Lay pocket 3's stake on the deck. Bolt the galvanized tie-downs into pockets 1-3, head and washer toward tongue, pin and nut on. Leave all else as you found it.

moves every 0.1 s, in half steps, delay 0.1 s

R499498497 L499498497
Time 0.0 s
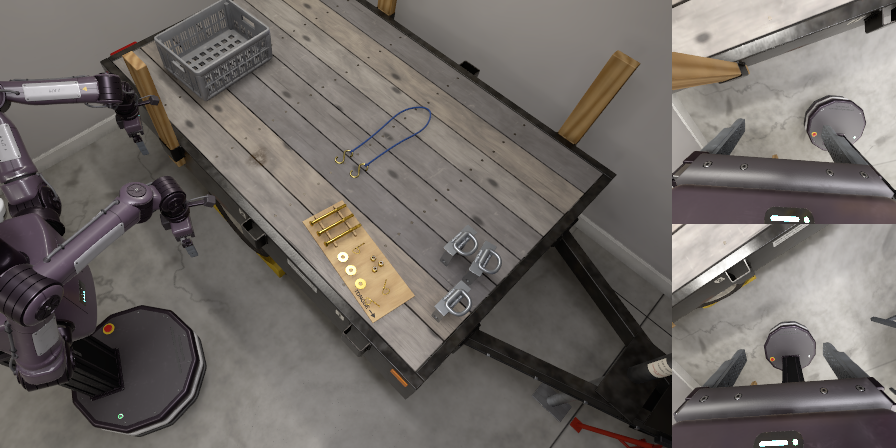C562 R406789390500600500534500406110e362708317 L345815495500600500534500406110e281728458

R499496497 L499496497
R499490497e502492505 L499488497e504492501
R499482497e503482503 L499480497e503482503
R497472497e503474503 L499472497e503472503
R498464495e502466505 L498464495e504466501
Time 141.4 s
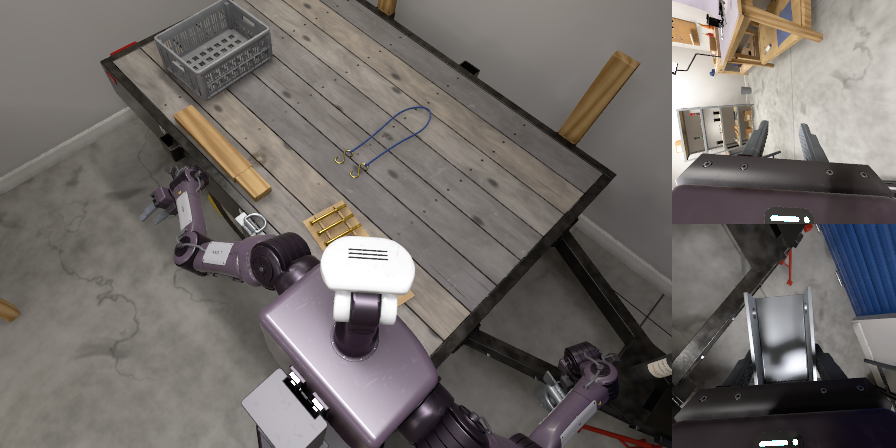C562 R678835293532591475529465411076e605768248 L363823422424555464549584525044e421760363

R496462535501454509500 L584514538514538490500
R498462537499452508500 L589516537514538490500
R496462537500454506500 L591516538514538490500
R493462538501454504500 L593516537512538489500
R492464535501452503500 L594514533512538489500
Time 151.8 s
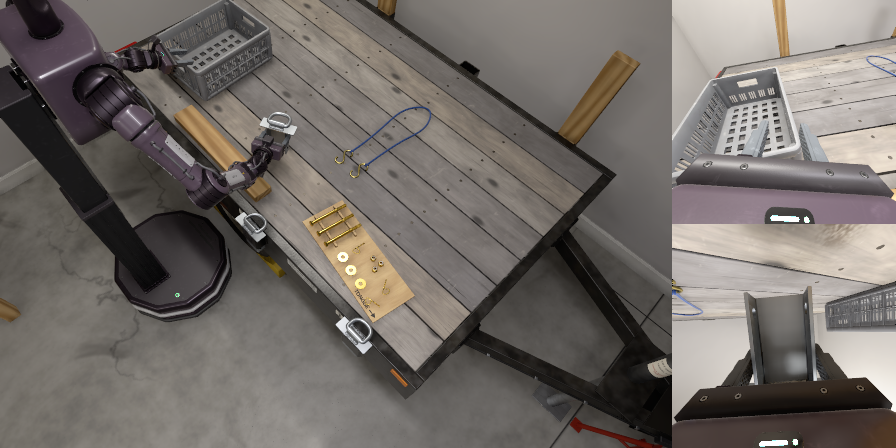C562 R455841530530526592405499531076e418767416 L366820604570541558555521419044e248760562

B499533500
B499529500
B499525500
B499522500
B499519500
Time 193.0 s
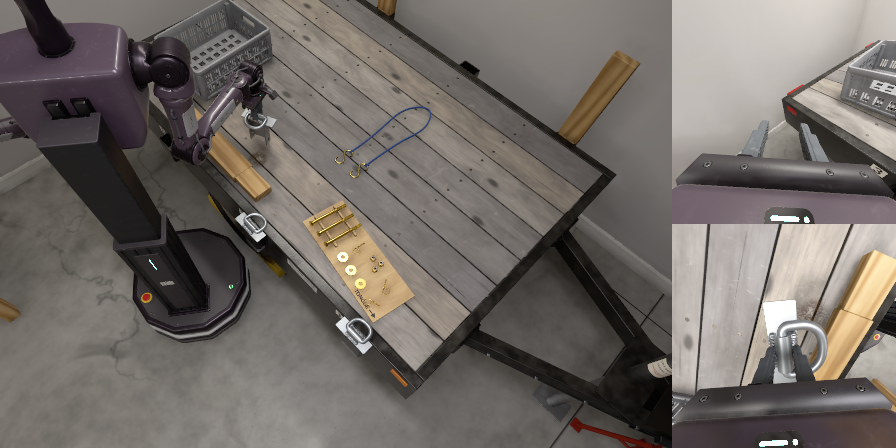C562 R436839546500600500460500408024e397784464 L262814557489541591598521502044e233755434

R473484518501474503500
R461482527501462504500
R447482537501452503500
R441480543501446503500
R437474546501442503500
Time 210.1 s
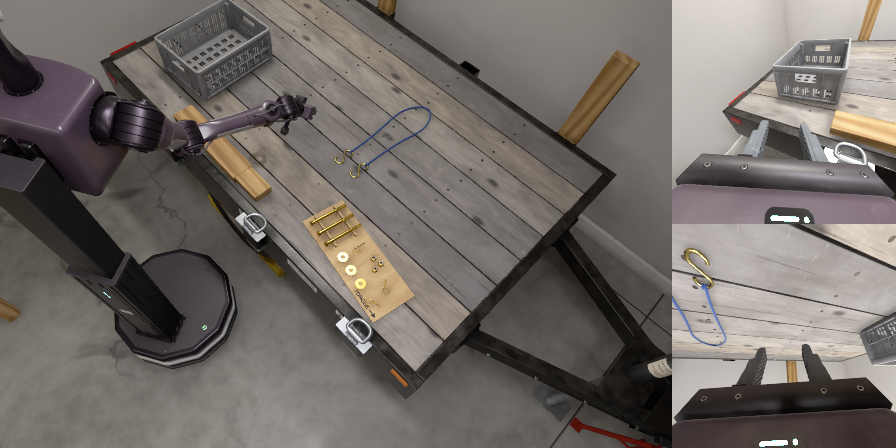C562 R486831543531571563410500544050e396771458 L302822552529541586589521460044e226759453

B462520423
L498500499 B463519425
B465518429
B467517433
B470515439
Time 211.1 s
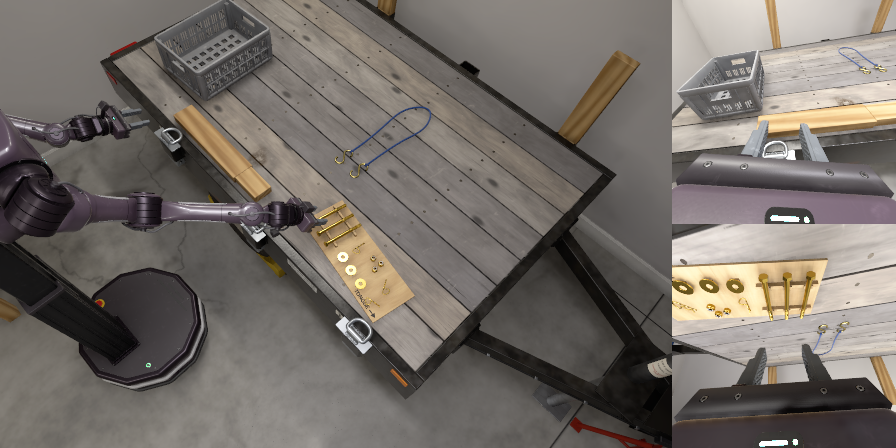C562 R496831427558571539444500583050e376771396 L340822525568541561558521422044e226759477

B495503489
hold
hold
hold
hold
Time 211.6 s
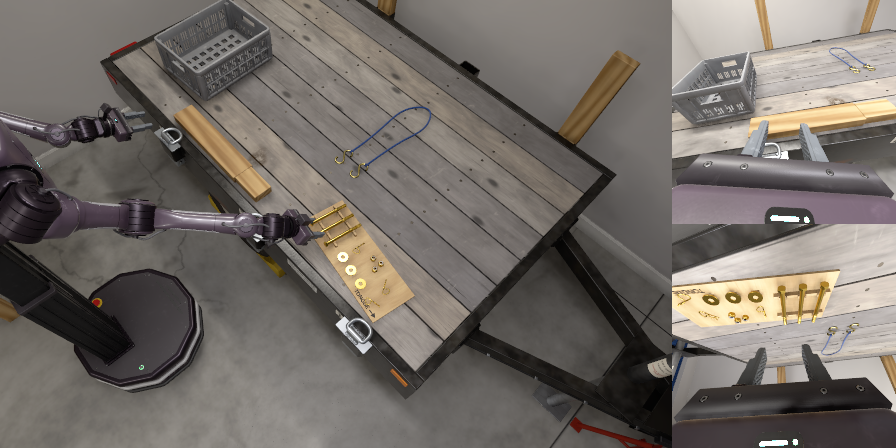C562 R495831422559571538446500584050e375771394 L342822524569541559556521420044e226759478

hold
hold
hold
hold
hold
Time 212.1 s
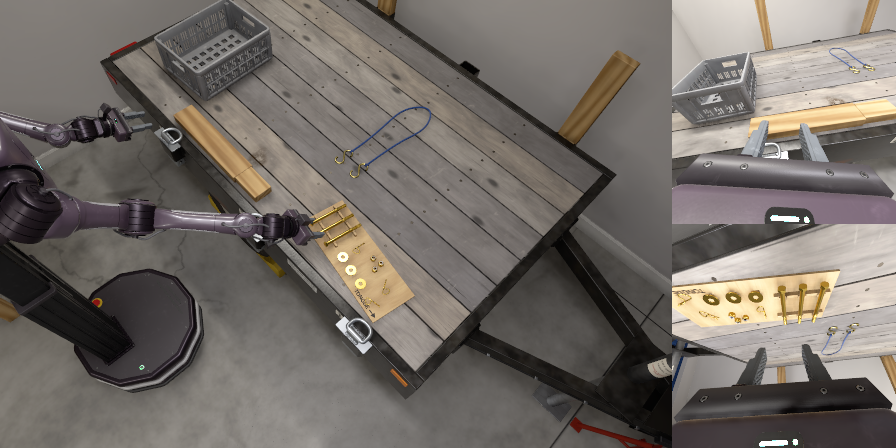C562 R495831421559571538446500584050e375771395 L342822524569541559556521420044e226759478

hold
R499502497 L499500497
R499510497e504512499 L499510497e502514501
R499524497e503528499 L499526497e502530501
R498538499e503538499 L499538497e502540501
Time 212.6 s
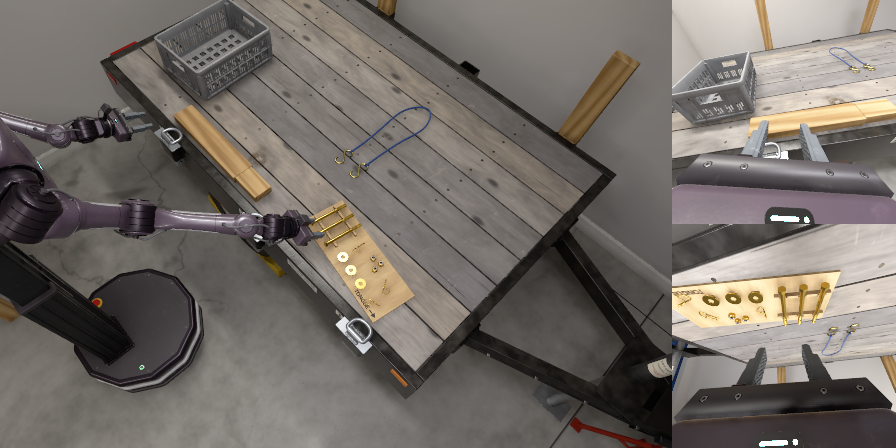C562 R495833421559571538446500584050e375772394 L342823524569541559556521420044e226760478

R498548499e505538498 L498546499e505546498
R499546497e507538498 L500546500e505546498
R499542497e504538499 L501542498e504544499
R498538499e504538499 L499540497e502542501
R498536499e504538499 L499536497e502540501
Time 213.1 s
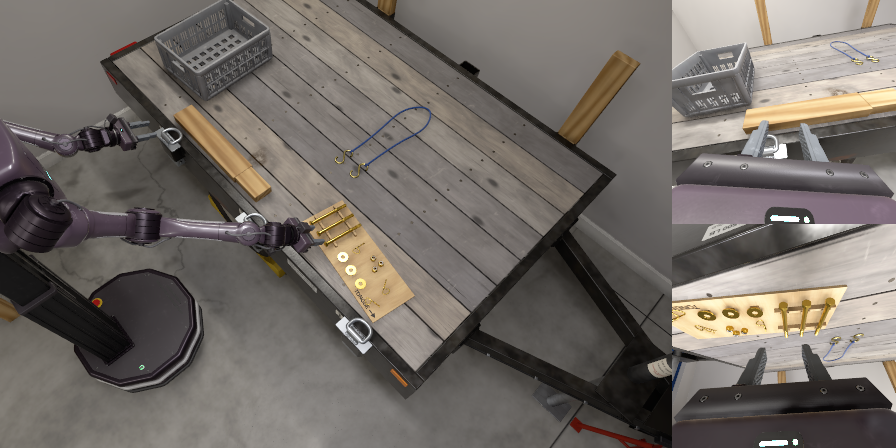C562 R495845421559571538446500584050e375783394 L342836524569541559556521420044e227772477

R499536497e504538499 L499534497e502540501
R499536497e504538499 L499536497e502540501
R498538499e504538499 L498538499e502542501
R498538499e504538501 L498538499e502542501
R499532497e502540501 L499534497e501540503
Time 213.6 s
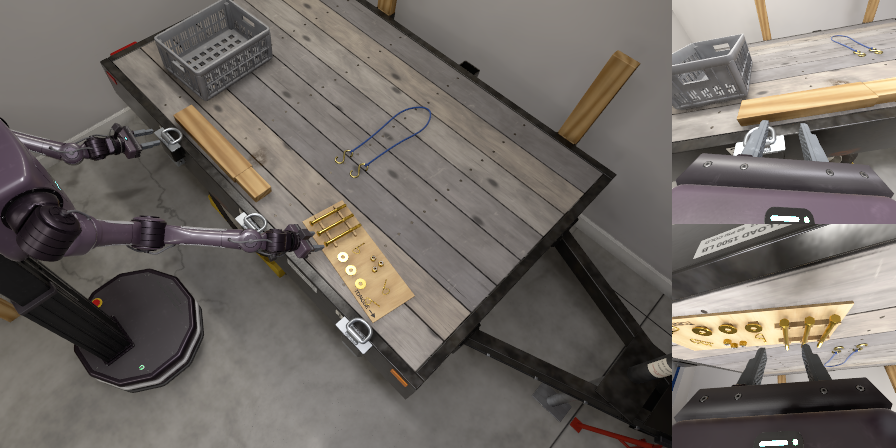C562 R495857421559571538446500584050e375796394 L342848524569541559556521420044e226785477

R499520497e499536502 L499522497e498532506
R498508499
hold
hold
hold
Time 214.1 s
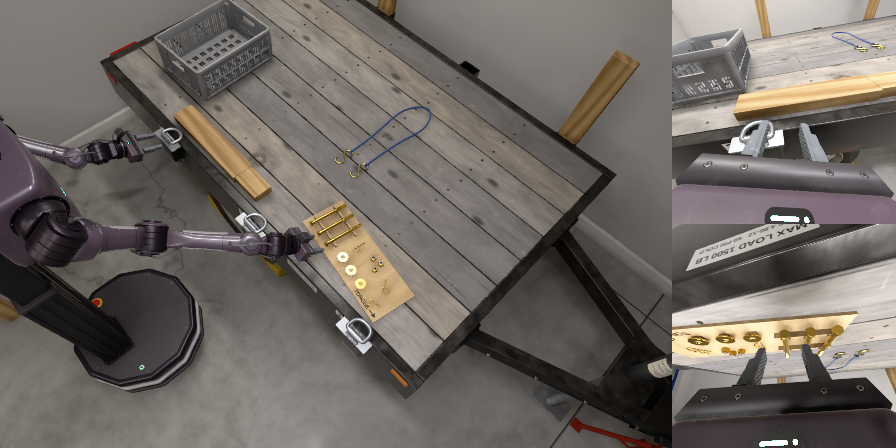C562 R495861422559571538446500584050e374801395 L342852524569541559556521420044e226789478

hold
R504508501500500500486
R509518505
R516530510
R520538515503500499500
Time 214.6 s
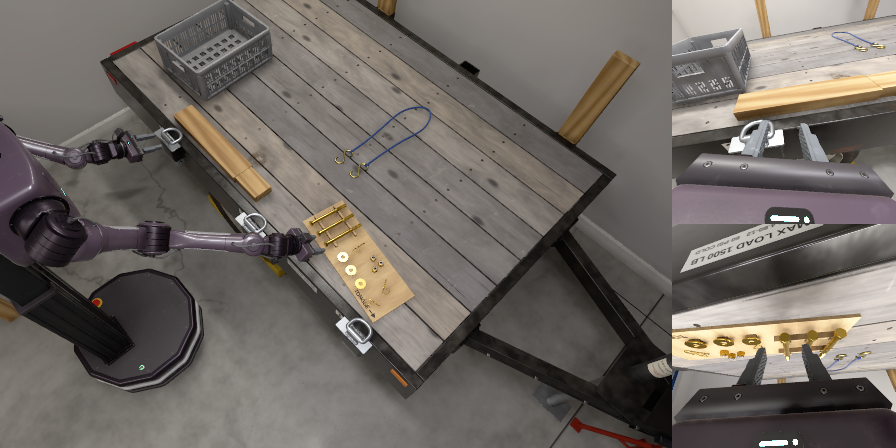C562 R496864422559571538446500584046e376800394 L342852524569541559556521420044e226789478

R523536514
R519528511
R514518507
R509512505
R506504502
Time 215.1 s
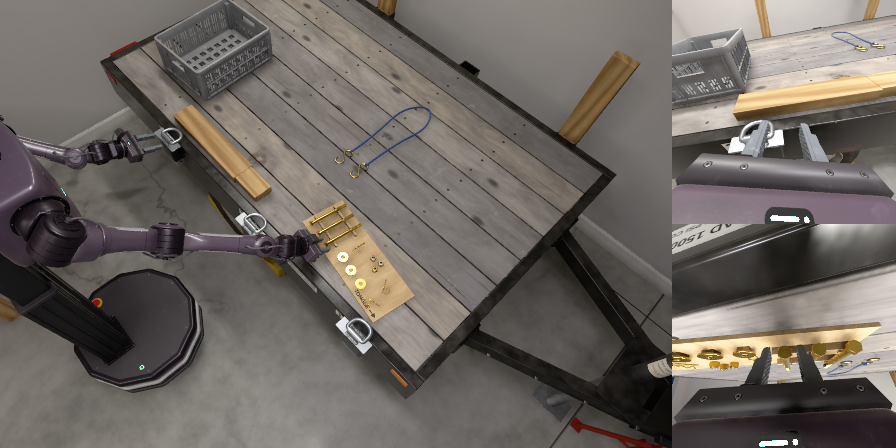C562 R502873426559571538446500584036e388796390 L342852524569541559556521420044e226789478

R500500500
hold
hold
R496498499
R496498499500500500464
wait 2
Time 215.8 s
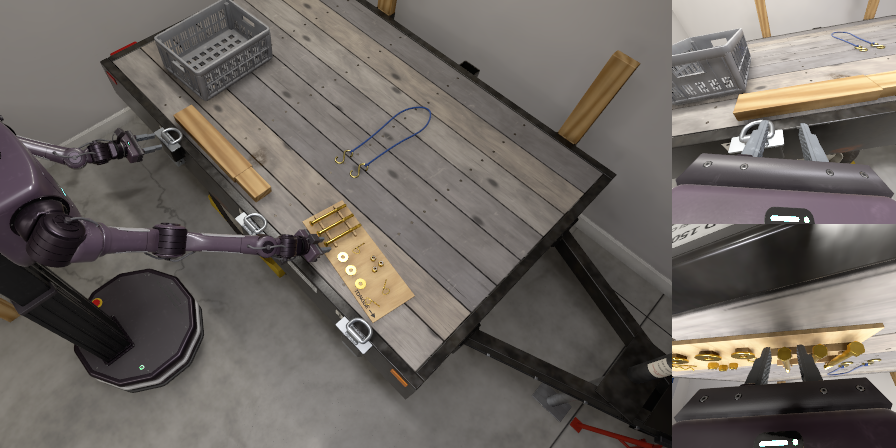C562 R503873427559571538446500584036e390795389 L342852524569541559556521420044e226789478

hold
hold
hold
R499498497
hold
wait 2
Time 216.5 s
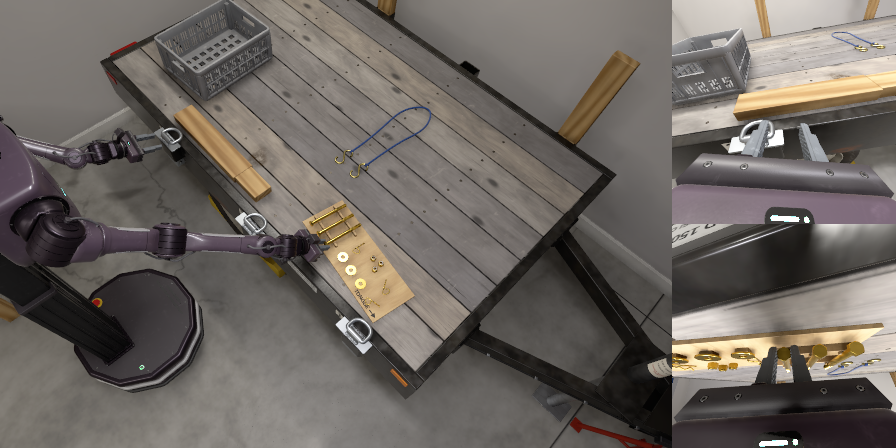C562 R503873427559571538446500584018e390795389 L342852524569541559556521420044e226789478

R499488497
R499476497
R498458499
R496450501
R498454499
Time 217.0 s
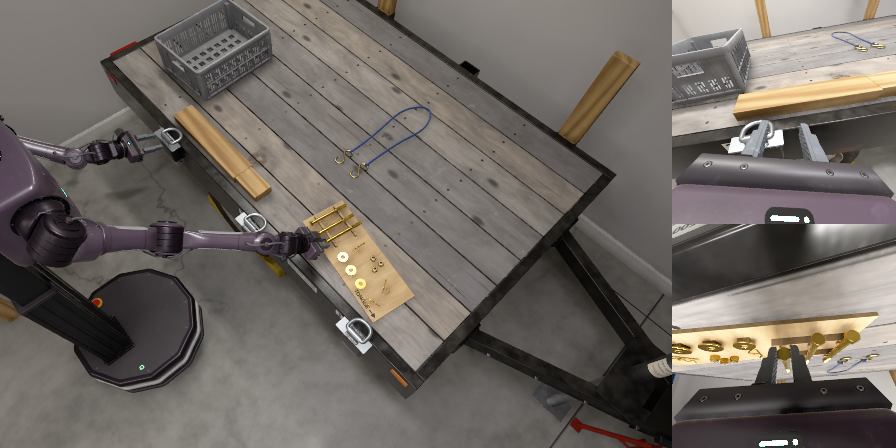C562 R503867426559571538446500584018e387796392 L342852523569541559556521420044e226789478

R498468499
R498484499
R501494498
hold
R499496497501500498500
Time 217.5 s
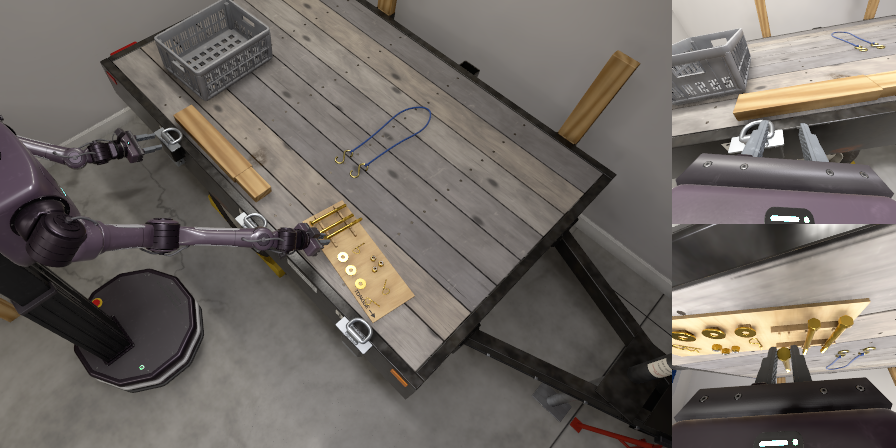C562 R503862427559571538446500584018e384796394 L342852524569541559556521420044e226789478

hold
R498496499501500498500 L500500500500500500505
R504486499498500493500 L505500504496496501500
R513474498494502487500 L514502509491490501500
R525452496487502476500e496506499 L528504518482480502500
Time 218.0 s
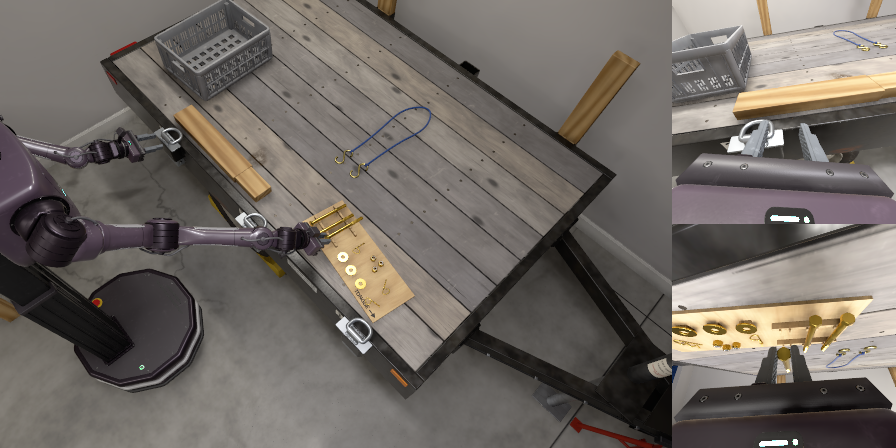C562 R504860427562570537446503584018e383796394 L343852524568543560558519421044e226790478

R537428496480504466500 L541508527471472505500
R548404496475504455500 L551512535464464506500
R553386495470504447500 L553514535457456508500
R544382496469502443500 L551514529452454509500
R526384498470498441500e492514487 L542514519452454509500
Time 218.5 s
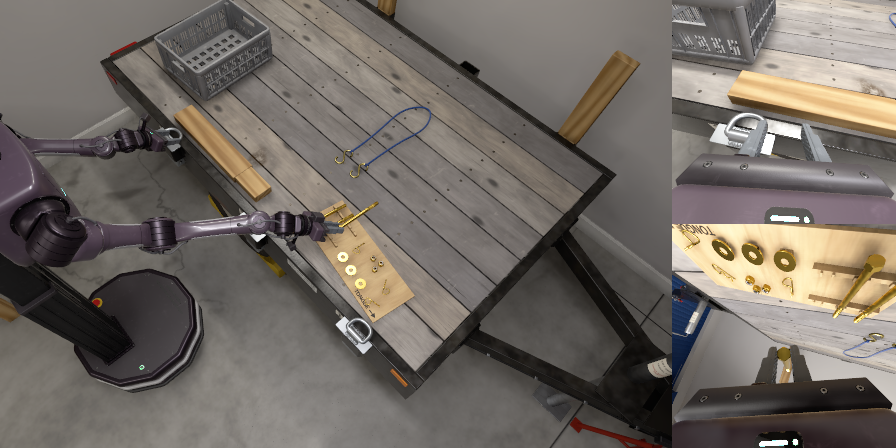C562 R516836426586547520458542581018e381797395 L356856533544566561581500441049e243802475

R506390502468494440500e485522476 L530512506452452509500
R489396507470490441500e481526468 L521512495453452507500
R469404515472484440500 L508512482453454507500
R454414522474478440500 L499512472452454509500
R439424530475474443500 L490510463452454509500
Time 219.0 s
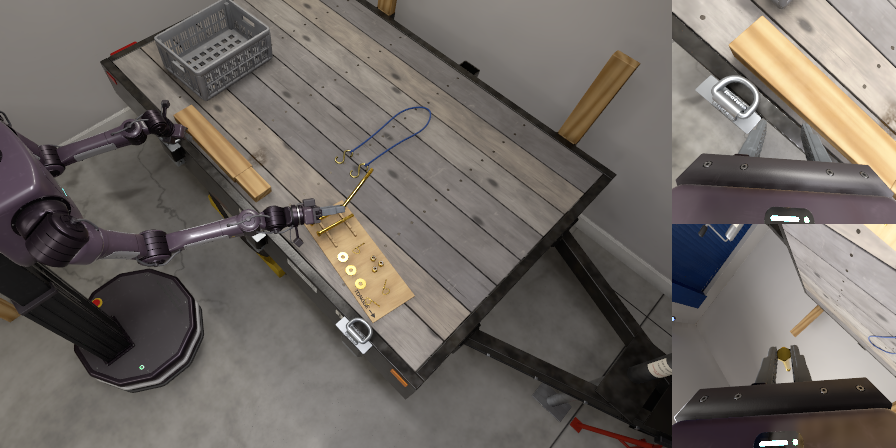C562 R514808429597498524487579560018e375804388 L363860533515592537598489486049e273811467

R424434535477470445500 L483508458455456508500
R408446538480464447500 L480508459461460508500
R394458542482458449500 L483506464470468507500
R380474541484454454500 L486502474479478505500
R370486538487450459500 L491500484487488502500
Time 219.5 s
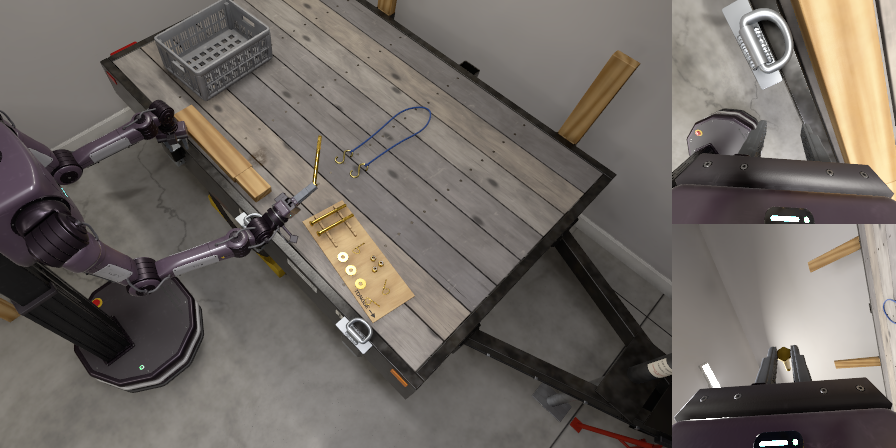C562 R489794439572462558513589543018e369811368 L359862522501600504597498525049e289811462

R364496531488448466500e509494414 L494500494494494500500
R362504524491448471500e511488419
R364512514493450477500e512484430
R371514506496452482500
R387514501498456487500
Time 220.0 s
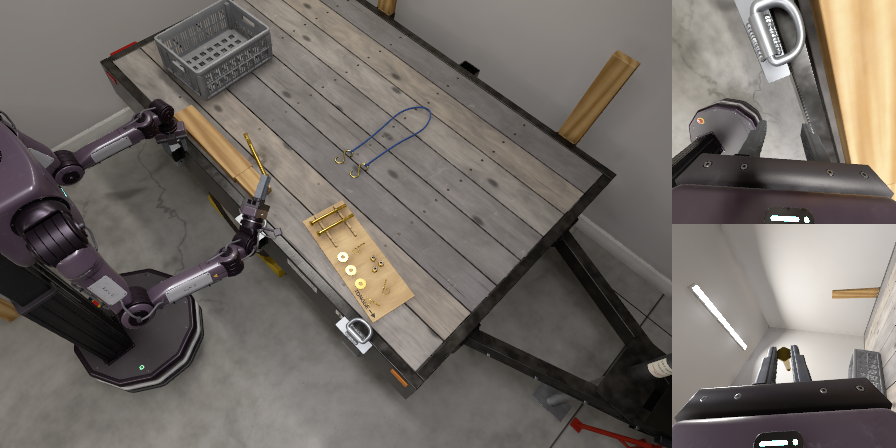C562 R452795446524454585518588543018e369810345 L358862521500600500596500529049e290810461

R409512500499464491500
R439508500498476495500
R462504500499486496500
R484500499
L498498499
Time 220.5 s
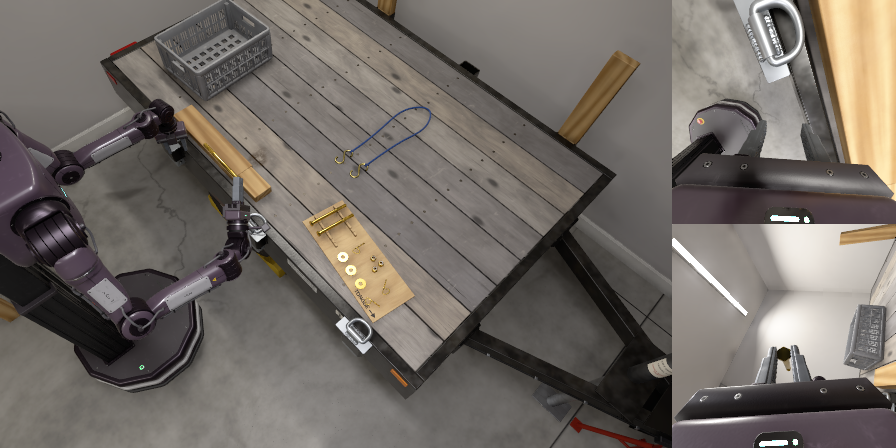C562 R433798446498454589513588546018e373806336 L358863521500600500596500529049e290810461

hold
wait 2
R497496501501500503500
R497494503 L495500502
R495496502500500500500
hold
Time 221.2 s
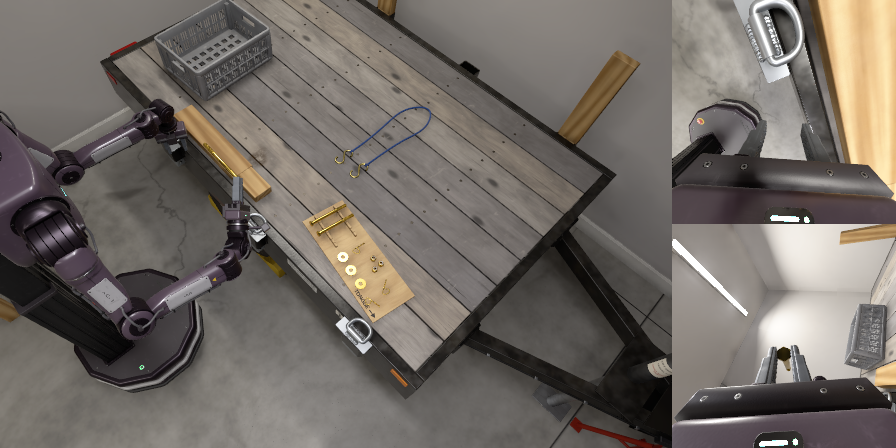C562 R433797447498454589512588546018e373806336 L358863521500600500596500529049e290810461

L498498499
hold
R498496499
B501497500
B502493500
B503488500
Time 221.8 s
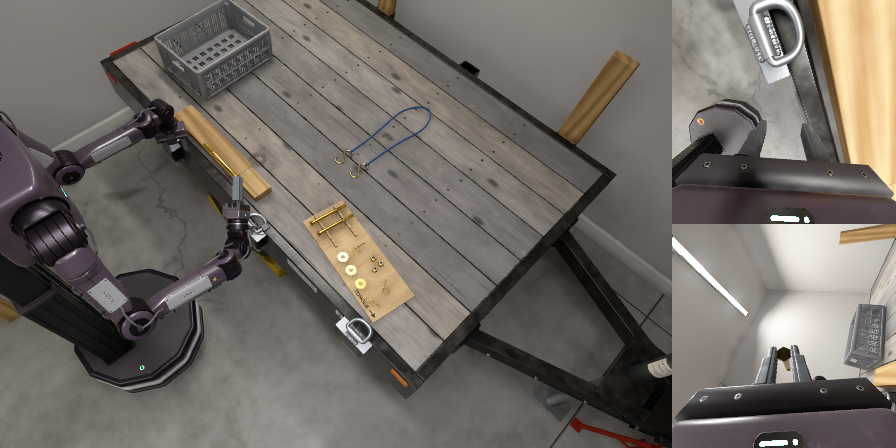C562 R433797446498454589513588546018e373806336 L359863521500600500596500529049e291810461

B504483500
B505477500
B506472500
B507468500
B508464500
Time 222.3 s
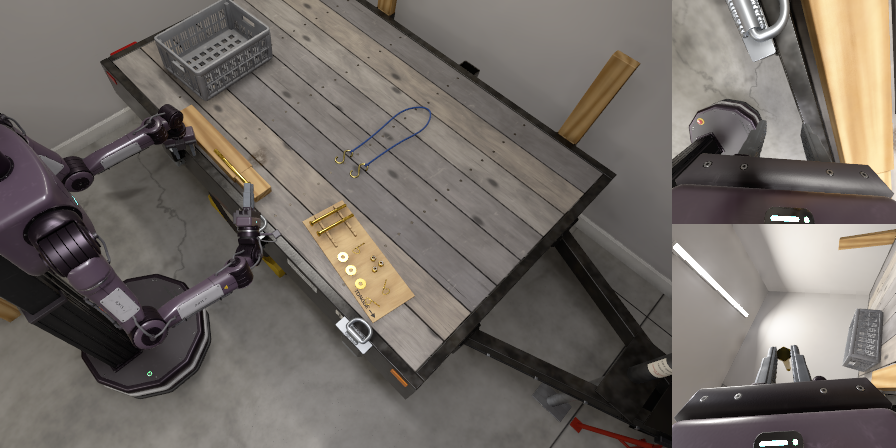C562 R443797439498454589513588546018e382806330 L369863514500600500596500529049e300810455

B509461500
R499498497 B510457501
B510452501
B511449500
B512446500
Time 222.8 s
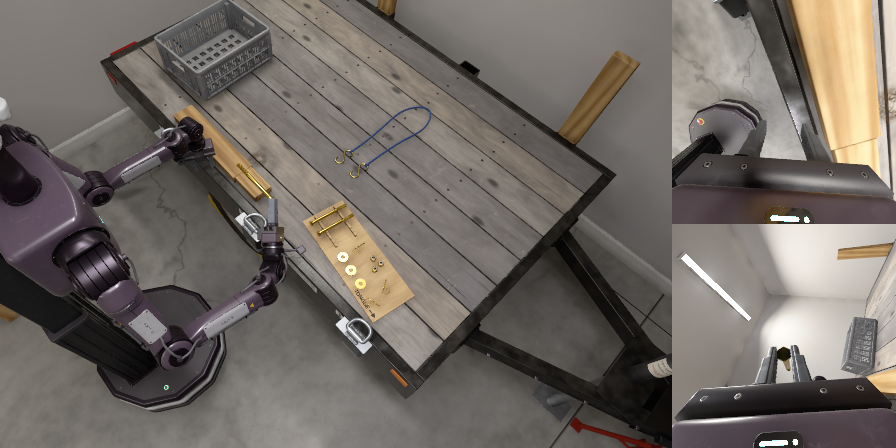C562 R463797425498454589513588546018e401806316 L389863500500600500596500529049e319810441

B513443500
B513441500
B514439500
B514437501
B515436501
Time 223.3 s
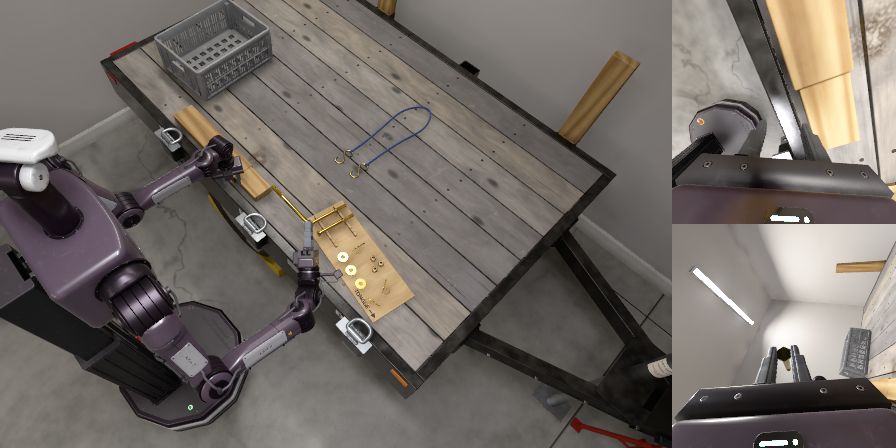C562 R491797406498454589513588546018e428806297 L417863480500600500596500529049e346810422

B515435500
B515434500
B514434500
B515434501
B515435501
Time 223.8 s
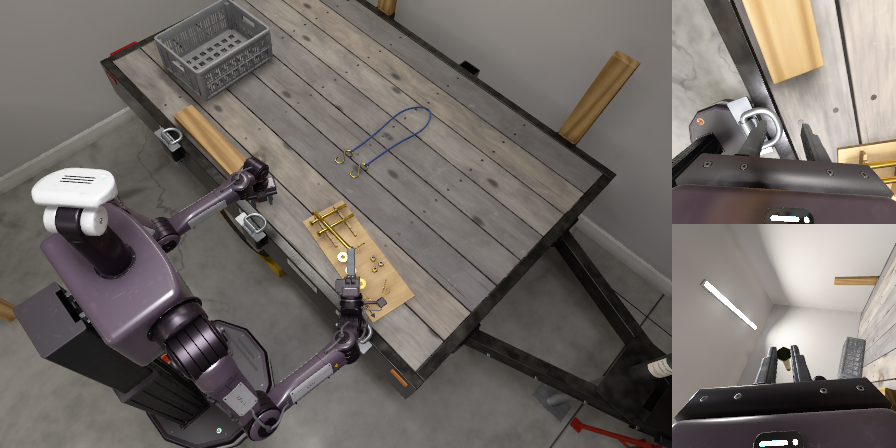C562 R522797384498454589513588546018e459806276 L447863459500600500596500530049e377810401

B514436500
B514437500
B514438500
B513440500
B513443500
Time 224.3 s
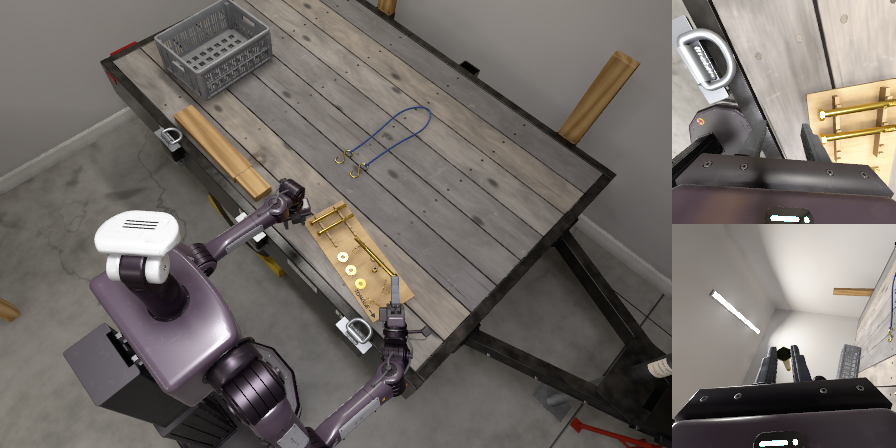C562 R552797364498454589513588546018e490806255 L477862438500600500595500530049e407810380

B512446501
B512449501
B511452500
B510456500
B509460500
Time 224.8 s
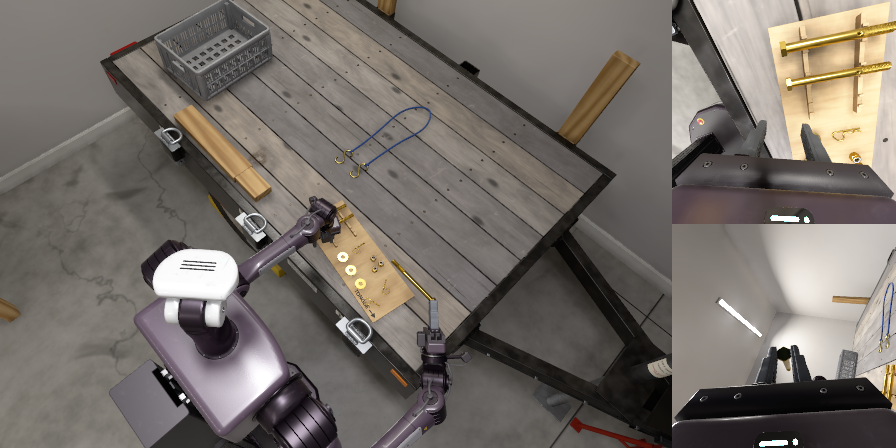C562 R577797347498454589512588546018e515806238 L502863421500600500595500530049e432810362

B508464500
B507468500
B506473501
B505477501
B504482500
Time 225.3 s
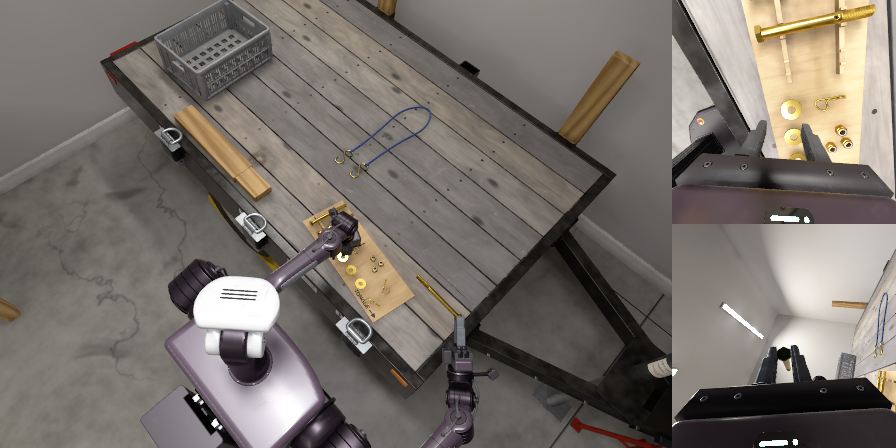C562 R592797336498454589512588546018e531806226 L517862410500600500595500530049e448810351

B503487500
B502492500
hold
hold
hold
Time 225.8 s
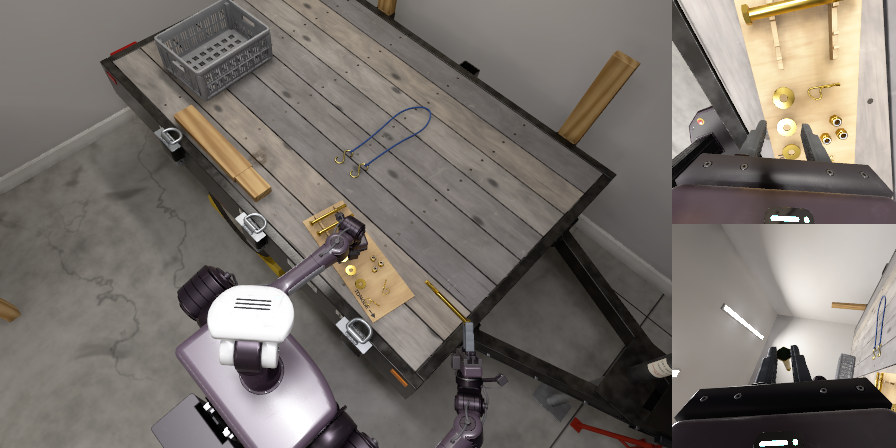C562 R596797333498454589512588546018e537806223 L521862408500600500595500530049e454810347

L502506494
L506516487
L512530479
L515540476
L511540481
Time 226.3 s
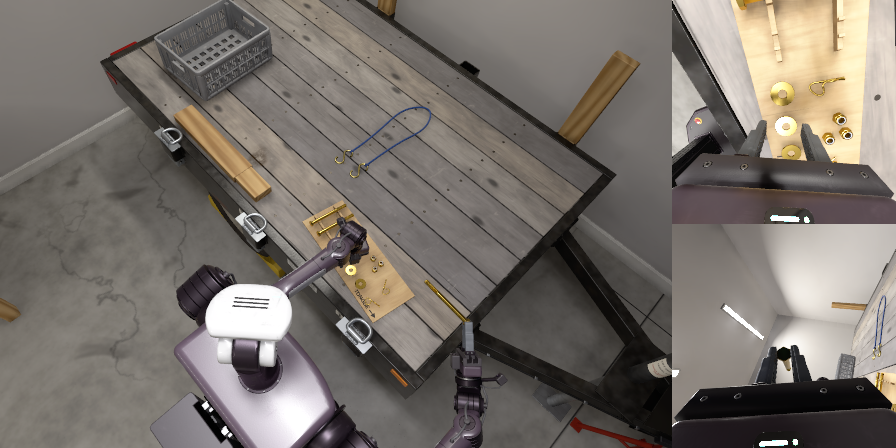C562 R596797334498454589512588546018e537806223 L523868404500600500595500530049e454811346

L506536489
L501528496
L498520499
L498510499
hold
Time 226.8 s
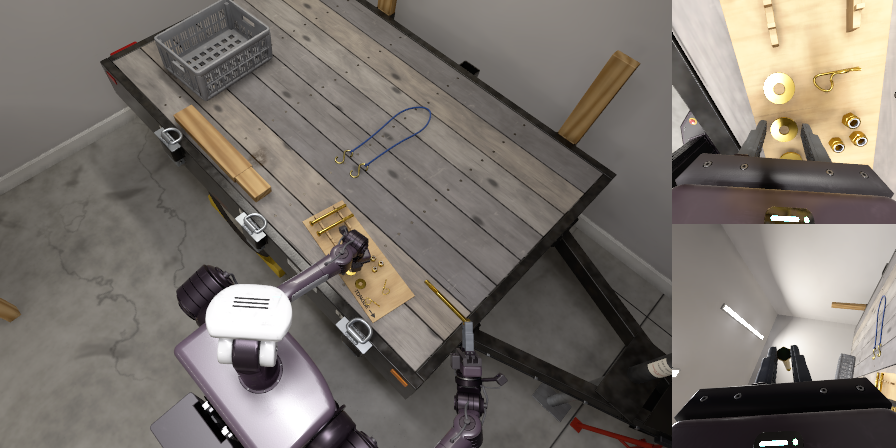C562 R596797334498454589512588546018e537806223 L525876402500600500595500530049e456810345

hold
hold
L496498499500500500485
hold
hold
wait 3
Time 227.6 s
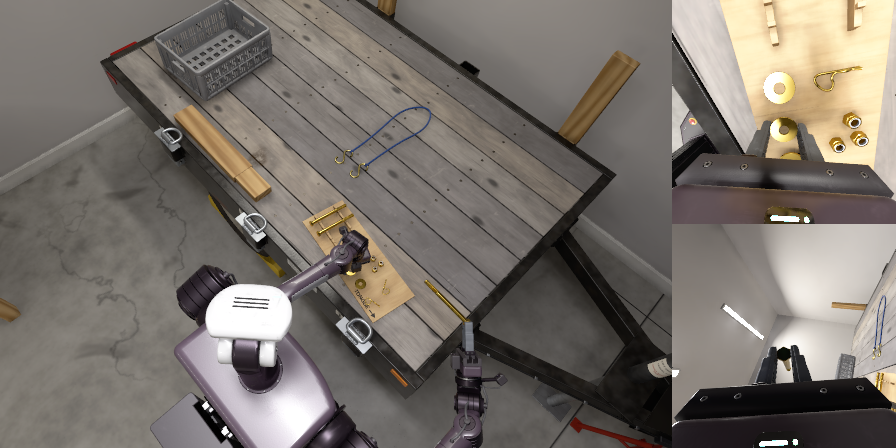C562 R596797334498454589512588546018e537806223 L525876402500600500595500530037e456810345

L497500501501500498495
hold
L498500499500500500500
hold
hold
L498492499
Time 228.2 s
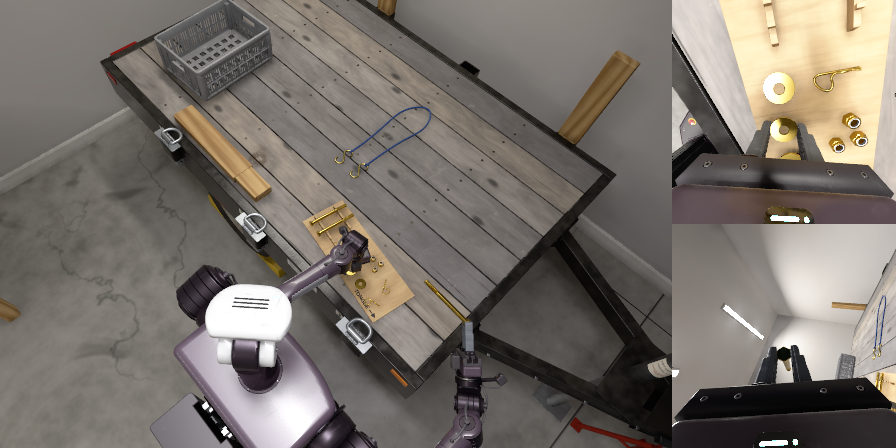C562 R596797334498454589512588546018e537806223 L525876402500600500595500530037e456810345

L498482499
L497468501
L496462499
L496468499
L498478499
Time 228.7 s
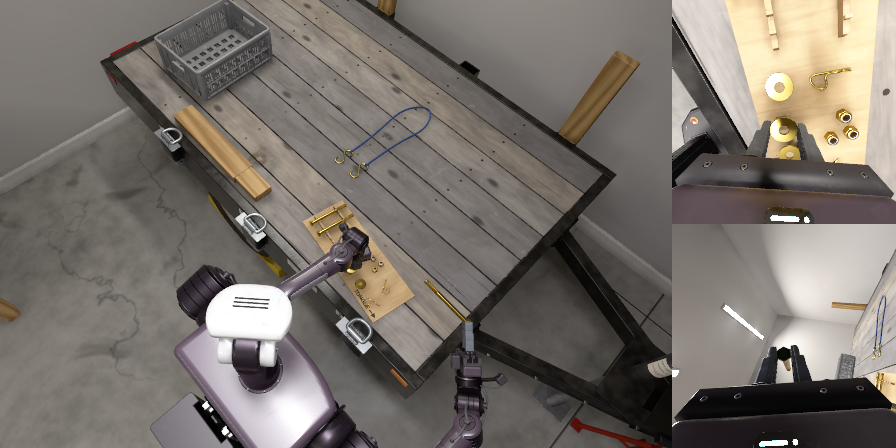C562 R596797334498454589512588546018e537806223 L525870402500600500595500530037e455811345

L498488499
hold
hold
R491498507500498500500 L498494499503500497500
R483502517500494500500 L498486495509500493500
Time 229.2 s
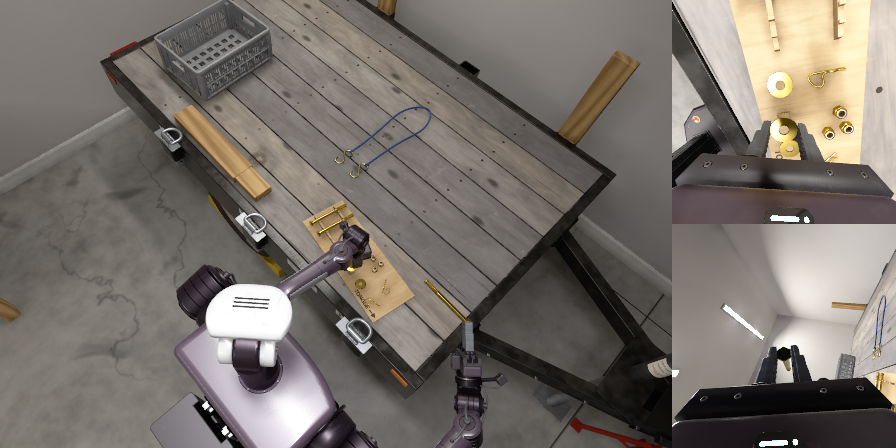C562 R596797334498454589512588546018e537806223 L525867402500600500595500530037e454811345

R472506533502486501500 L497474490520498486500
R460508548502480501500 L498462487528498480500
R448510564500476500500 L498446482537498473500
R441514573500472500500 L496434475542500464500
R447514566499474502500 L495428466542504458500
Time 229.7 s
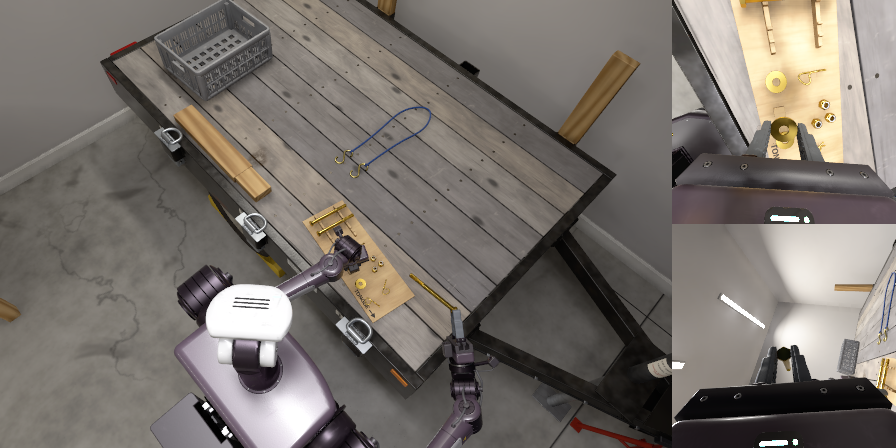C562 R588800345484454587505588548018e543805230 L525859399516596522593478529037e440814340

R456510554499480502500 L493422459539508454500
R469506536500486500500 L491418452534514450500e392482445
R480502521500492500500 L490414450529520449500e396472428
R491500507500496500500 L492410451520526448500e403462437
R496498501 L496408450514534448500e409456468
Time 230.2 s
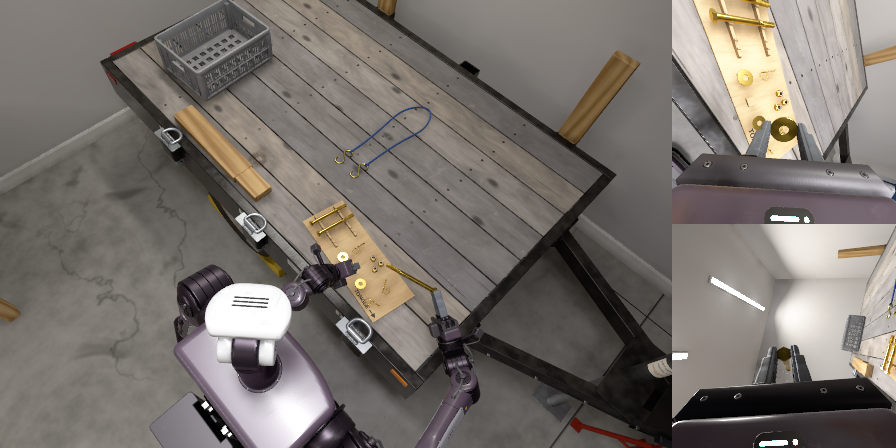C562 R578803358470454583497588548018e551803241 L523837388557567547574433505037e409810328

L504410451504542453500e425460514
L511414455495548458500e447470554
L519418464488552466500e477484591
L528422474483556475500e507494619
L536426487478556484500e542498640
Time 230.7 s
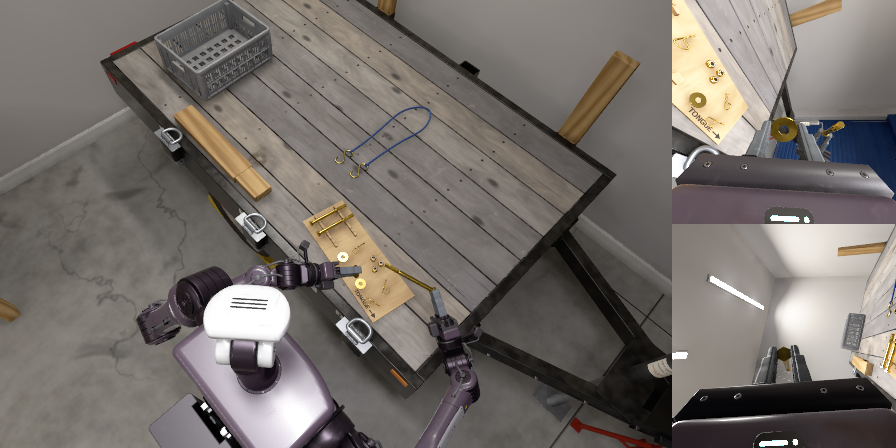C562 R577803358469454583497588547018e551803241 L526812375592534517537409482037e391801334

L540432499475554493500
L538442507477544498500
L531452509483534500500
L520466505487524500500
L510478501491516501500
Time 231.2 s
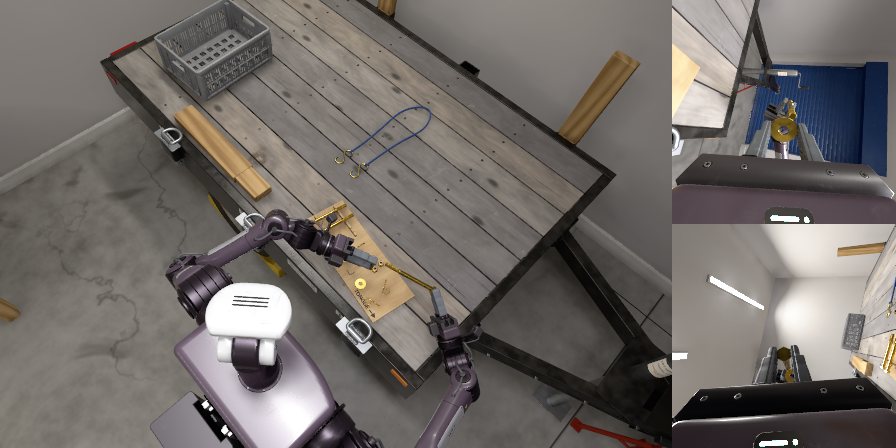C562 R577803358469454583497588547018e551803241 L536795374592525469523403489037e407799367

hold
L500496500
hold
hold
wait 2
R499498497 L499498497
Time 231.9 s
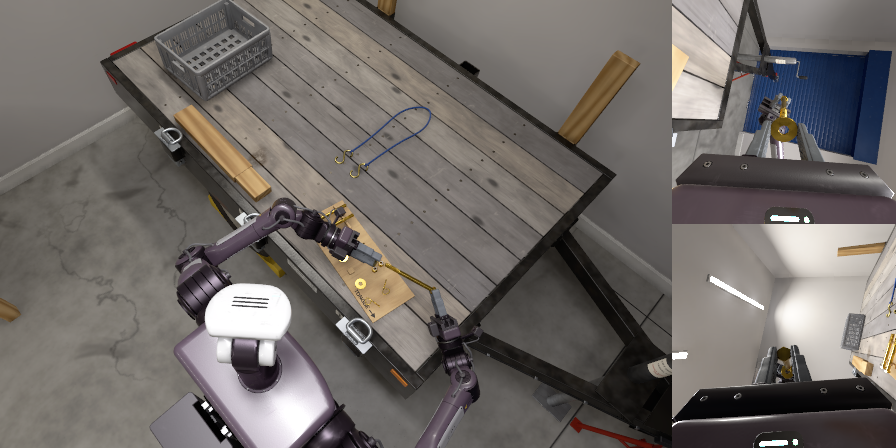C562 R577803358469454583497588547018e551803241 L538793374589524461523403491037e411798371

L499498496
hold
L499498497
hold
R499498497 L501498498
L510502497
L518506496501500498500
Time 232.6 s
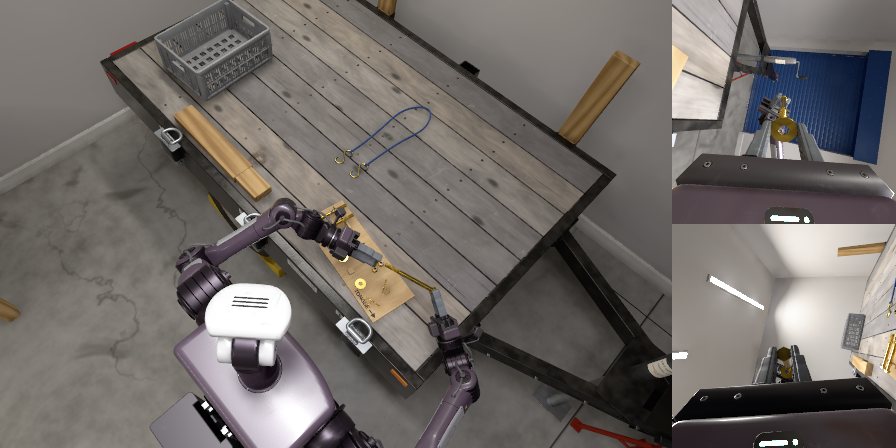C562 R577803358469454583497588547018e551803241 L538793374589524462523403491037e411798371

L525508494
L526508492499500497500
L520506490
L516502491500500500500
L519504488
